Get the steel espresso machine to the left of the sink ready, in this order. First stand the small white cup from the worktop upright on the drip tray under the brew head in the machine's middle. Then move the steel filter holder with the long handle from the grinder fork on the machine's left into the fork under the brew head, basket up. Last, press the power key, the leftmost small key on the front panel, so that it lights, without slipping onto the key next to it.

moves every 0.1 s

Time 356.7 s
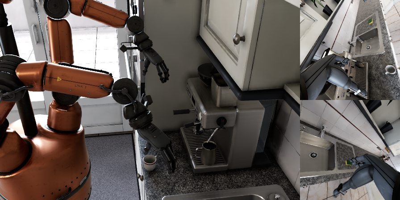C532 R504648412500600500579500439081t513490603i518589604m503590605r489590602e407594430 L501646531500600500421500561081t513510603i518411604m503411605r489410602e410579548

hold
L499504498501503502500
L498510496503507504500
L497517493506511507500
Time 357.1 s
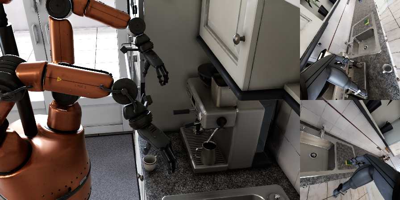C532 R504648412500600500579500439081t513490603i518589604m503590605r489590602e407594430 L501649530496600503425495566081t513510603i518411604m503411605r489410602e412579548

L495524489508516510500
L494531487510521512500
L493536484512525514500
L491539483514528516500
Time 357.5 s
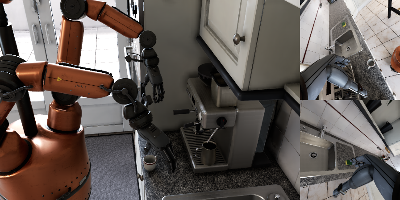C532 R504648413500600500579500439081t513490603i518589604m503590605r489590602e407594430 L497663524481595524455470584081t513510603i518411604m503411605r489410602e427579547

L490540484514530516500
L489539485514530515500
R499499500 L487537486514530515500
L486536487514531514500
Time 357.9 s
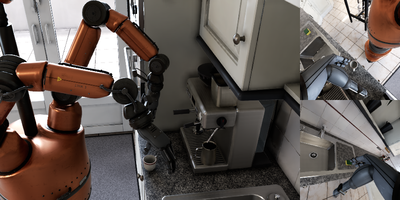C532 R504648412500600500579500439081t513490603i518589604m503590605r489590602e407594430 L492680519478581554506446584081t513510603i518411604m503411605r489410602e448584542

L487534488514531513500
L487532489514530513500
L487531490514531513500
L488530491514532513500
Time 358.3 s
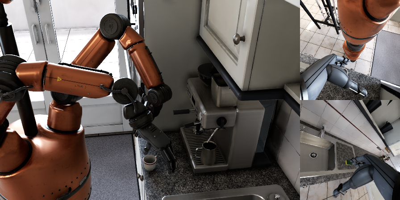C532 R504648412500600500579500439081t513490603i518589604m503590605r489590602e407594430 L487694515495564577553436556081t513510603i518411604m503411605r489410602e466593530

L488529492514531512500
L489529493514531511500
L489528493515532511500
L490527494515532511500
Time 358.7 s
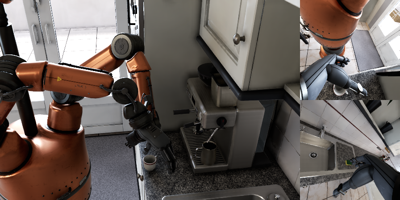C532 R504648413500600500579500439081t513490603i518589604m503590605r489590602e407594430 L484706512526547585580441508081t513510603i518411604m503411605r489410602e478606513

L491526494515532511500
L491525493515531510500
L492524493515531510500
L492524494515531510500
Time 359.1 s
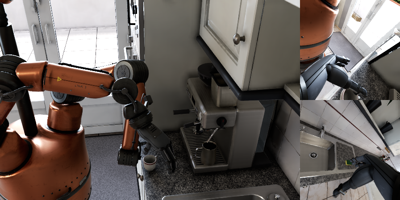C532 R504648412500600500579500439081t513490603i518589604m503590605r489590602e407594430 L481716509554535576581456462081t513510603i518411604m503411605r489410602e481622492

L493525493515531510500
L493525493515531509500
L494523493515530508500
L494520493514527508500e484539469
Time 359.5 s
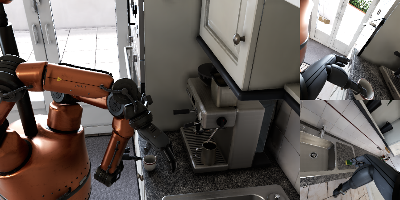C532 R504648412500600500579500439081t513490603i518589604m503590605r489590602e407594430 L479728505583530548554484417081t513510603i518411604m503411605r489410602e476640473

L495518494512523507500
L497514496510519505500
L498510497507514503500
L498506498504508502500
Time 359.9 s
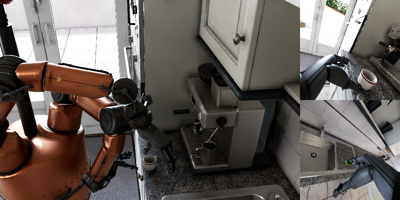C532 R504648412500600500579500439081t513490603i518589604m503590605r489590602e407594430 L478734502591530529531499405081t513510603i518411604m503411605r489410602e470652464

L499502499502503501500
L500500500500501501500
hold
hold
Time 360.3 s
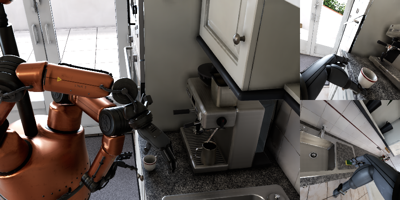C532 R504648412500600500579500439081t513490603i518589604m503590605r489590602e407594430 L478734502591531528529500404081t513510603i518411604m503411605r489410602e469653464

L508503503t500496501i500505501m500505500r500505500
L518506505
L523507506t500496501i500506501m500505500r500505500
L523507506t500495501i500502500m500501500r500504500
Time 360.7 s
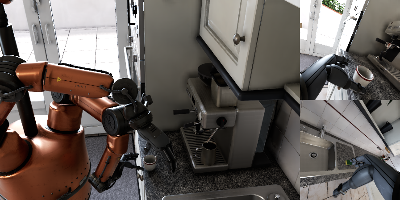C532 R504648412500600500579500439081t513490603i518589604m503590605r489590602e407594430 L486737504591531528530500404077t513506604i518417606m503416605r490416602e472653466

L522507507t500485502i500507501m500503500
L522507506t500495501i500502500m500502500
L521506505t500487501i500507501m500505500
L518505505t500501500i500500499m500501500
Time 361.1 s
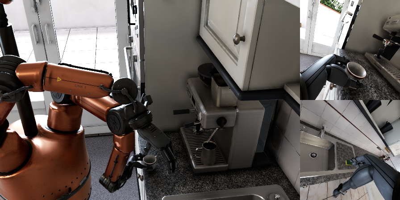C532 R504648412500600500579500439081t513490603i518589604m503590605r489590602e407594430 L496740506591531528529500404060t513494606i518423606m503419605r490418602e475655469

L511503504t500507498i500497499
Lt500509498i500495499
hold
L499500499
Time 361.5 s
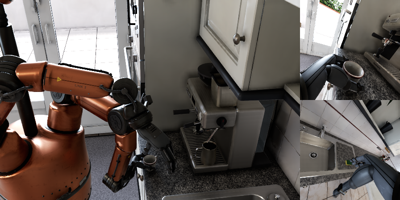C532 R504648412500600500579500439081t513490603i518589604m503590605r489590602e407594430 L498740507591531528529500404071t513502604i518419605m503419605r490418602e476655470

Lt500495500i500506500m500505500r500505500
Li500506500
Lt500495500i500505500m500505500r500505500
Lt500495500i500506500m500505500r500505500
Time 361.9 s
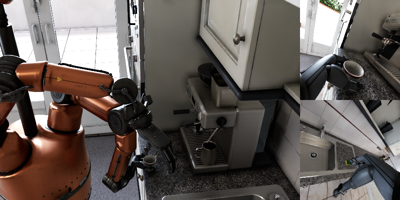C532 R504648412500600500579500439081t513490603i518589604m503590605r489590602e407594430 L498740507591531528529500404060t513497604i518425605m504424605r490423602e476655470

Lt500495500i500506500m500505500r500505500
Lt500495500i500506500m500505500r500505500
Lt500495500i500505500m500505500r500505500
Lt500501500i500501500m500505500r500505500
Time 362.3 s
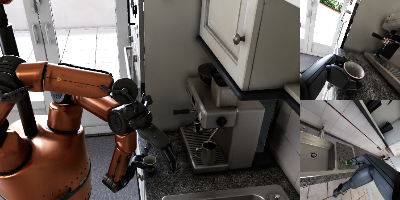C532 R504648412500600500579500439081t513490603i518589604m503590605r489590602e407594430 L498740507591531528529500404050t513493604i518430605m504430605r490430602e476655470

Lt500501500m500505500r500505500
Lt500499500m499500500r500505500
Lt500490500i500504500m500500499
Lt501483499i500508500m500502500
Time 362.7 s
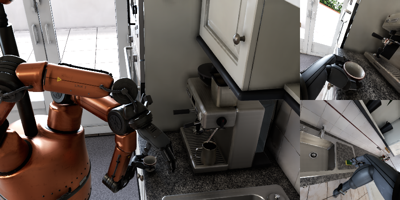C532 R504648412500600500579500439081t513490603i518589604m503590605r489590602e407594430 L498740507591531528529500404049t513493605i518431605m503431605r490434602e476655470

Lt501481498i500510499m500505499r500502500
Lr500503500
Lt500482498i500511499m500507499
hold
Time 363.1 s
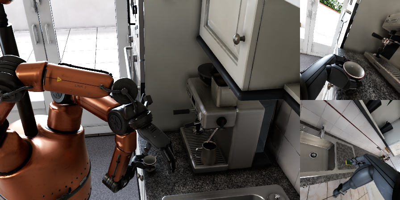C532 R504648412500600500579500439081t513490603i518589604m503590605r489590602e407594430 L498740507591531528529500404047t513491605i518431605m503432605r489434602e476655470

Lm500506499r500503499
L500497501
L503486503500501500500
L508473505500502500500e505473508
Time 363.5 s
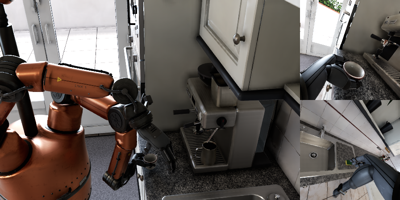C532 R504648412500600500579500439081t513490603i518589604m503590605r489590602e407594430 L498738508591531527529500404047t513492605i518432605m503432605r489434602e476653471

L516466510500504500500
L524467515500506499500
L534479522500510499500
L543491527500513500500
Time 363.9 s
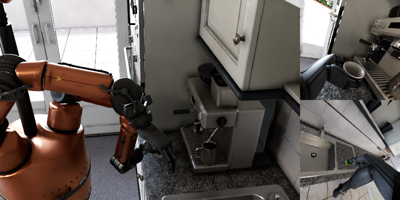C532 R504648412500600500579500439081t513490603i518589604m503590605r489590602e407593430 L511725515594531515516500401047t513492605i518432605m503432605r489434602e479640477

L547497530500515500500e514498523
L546499529500515500500e515501525
L540500526500513500500e513502522
L532500520500510500500e510502517
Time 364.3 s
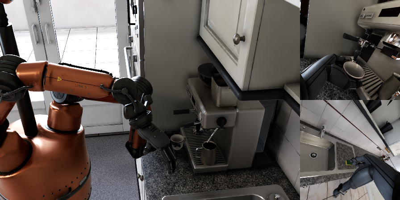C532 R504648413500600500579500439081t513490603i518589604m503590605r489590602e407594430 L530725526595531496496500400047t513492605i518432605m503432605r489434602e485639487

L518500511500506500500e506502511
L507500505
hold
L500499500
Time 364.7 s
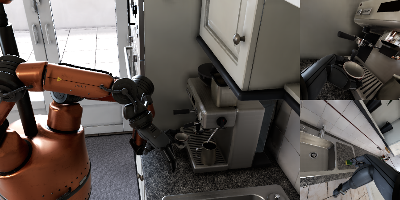C532 R504648412500600500579500439081t513490603i518589604m503590605r489590602e407594430 L534725528595531493492500400047t513492605i518432605m503432605r489434602e487640490

hold
Lt499482497m501505499
L502499500
L511500501
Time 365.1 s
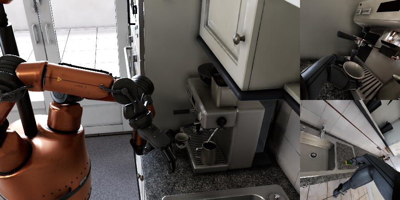C532 R504648412500600500579500439081t513490603i518589604m503590605r489590602e407594430 L535725528595531493492500400047t512492604i518432605m503432605r489434602e487640490

L522501502
L530501503
L534501504
L534501504
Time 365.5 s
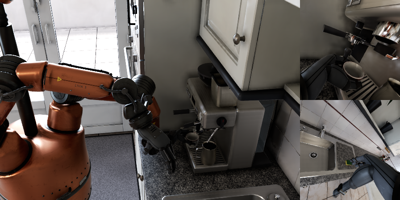C532 R504648412500600500579500439081t513490603i518589604m503590605r489590602e407594430 L549725530595531493493500400047t512492604i518432605m504432605r489434602e488641493

L533502503
L530502503
L526503503
L515506502
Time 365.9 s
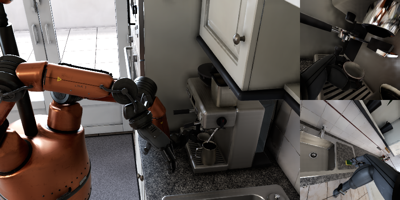C532 R504648412500600500579500439081t513490603i518589604m503590605r489590602e407594430 L560726531595531493493500400047t512492604i518432605m504432605r489434602e490645496

L505509500
L500506500t501482498i499510499r501503500
L499501500
hold
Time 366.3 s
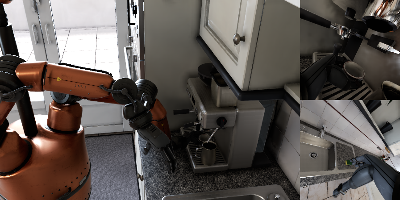C532 R504648412500600500579500439081t513490603i518589604m503590605r489590602e407594430 L561729531595531493493500400047t513492604i518432605m504432605r490434602e491647496

hold
Lt500486499i500507500m500504500r500502500
Lt500495500i500503500m500501500r500501500
Lt500501500i500499500m500499500r500499500
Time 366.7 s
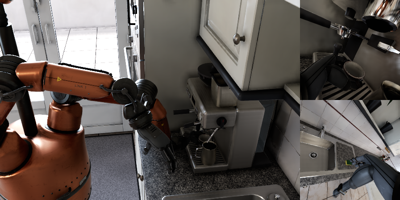C532 R504648412500600500579500439081t513490603i518589604m503590605r489590602e407594430 L561729531595531493492500400049t513493604i518431606m504432605r490434602e491647496

Lt500503500i500497500m500497500r500497500
Lt500505500i500495500m500495500r500495500
Lt500509500i500491500m500490500r500488500
Lt500506500m500492500
